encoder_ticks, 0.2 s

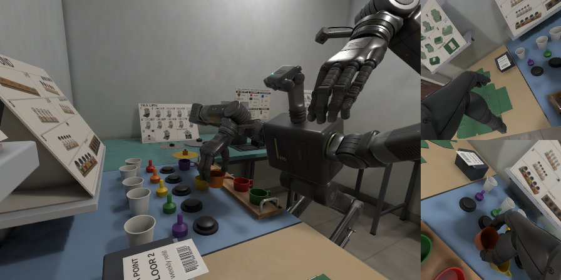R joints 126 21 -86 107 69 -89 81, 557 0 80, 0 0 -100, 100 8 0, 47, tips 16 14 124, 24 76 126, 6 75 125, -10 40 61, -21 40 56. L joints 153 56 -81 94 94 -103 39, 516 301 303, 0 -1 -100, -100 0 0, 96, tips 15 12 123, 21 -106 124, 4 -106 125, -13 -107 122, -28 -104 102. Torso joints 73. Base. Camera 914 475 327, -56 -80 -21, -82 57 3
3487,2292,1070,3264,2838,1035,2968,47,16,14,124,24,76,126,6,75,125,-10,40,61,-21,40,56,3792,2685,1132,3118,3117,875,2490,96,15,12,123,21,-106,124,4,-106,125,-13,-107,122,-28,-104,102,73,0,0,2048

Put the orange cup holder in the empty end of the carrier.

3504,2365,1083,3368,2864,947,3080,32,16,25,123,23,70,124,7,69,124,-10,40,58,-21,40,55,3792,2685,1132,3118,3117,875,2490,96,15,12,123,21,-106,124,4,-106,125,-13,-107,122,-28,-104,102,73,0,0,2048
